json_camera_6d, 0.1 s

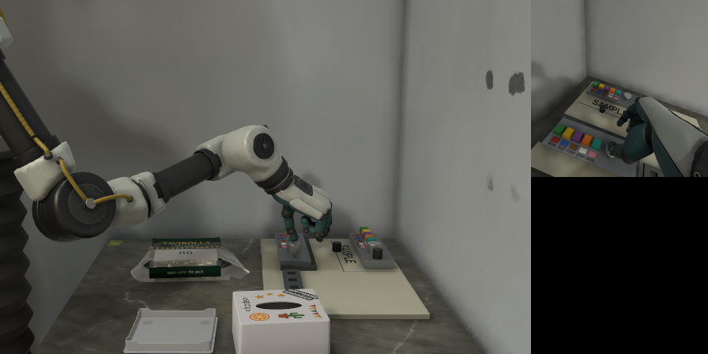R 78 108 1271, -1 83 55, 100 2 -1, 18, tips 15 23 125, 15 70 125, 6 43 74, -10 40 66, -21 39 59. Camera 411, 1 -98 -19
{"arm": {"position": [0.078, 0.108, 1.271], "rotation": [0.014, -0.552, 0.834, 1.000, 0.016, -0.007], "gripper": 0.018, "thumb": [0.015, 0.023, 0.125], "index": [0.015, 0.070, 0.125], "middle": [0.006, 0.043, 0.074], "ring": [-0.010, 0.040, 0.066], "little": [-0.021, 0.039, 0.059]}}

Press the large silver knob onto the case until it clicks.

{"arm": {"position": [0.077, 0.113, 1.271], "rotation": [0.013, -0.551, 0.834, 1.000, 0.011, -0.009], "gripper": 0.018, "thumb": [0.010, 0.023, 0.125], "index": [0.015, 0.069, 0.125], "middle": [0.006, 0.043, 0.074], "ring": [-0.010, 0.040, 0.066], "little": [-0.021, 0.040, 0.059]}}
